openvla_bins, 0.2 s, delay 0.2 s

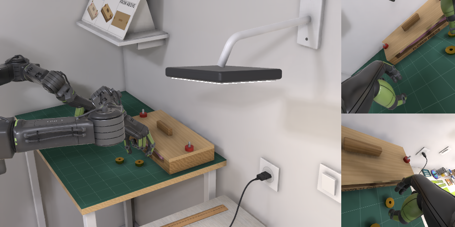R -109 128 1575, 2 91 41, 98 5 -17, 45, tips 15 17 124, 24 77 125, 7 77 125, -10 40 66, -21 39 59. L -303 52 1714, 2 91 41, -86 22 -46, 34, tips 15 -22 124, 23 -71 126, 6 -72 125, -10 -40 66, -22 -39 59. Base. Camera 805, -3 -91 -40

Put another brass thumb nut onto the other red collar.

129 138 132 128 128 128 122 128 128 128 128 128 128 128 128 128 128 128 128 128 128 128 128 128 128 128 128 128 92 128 128 128 128 128 128 128 128 128 128 128 128 128 128 128 128 128 128
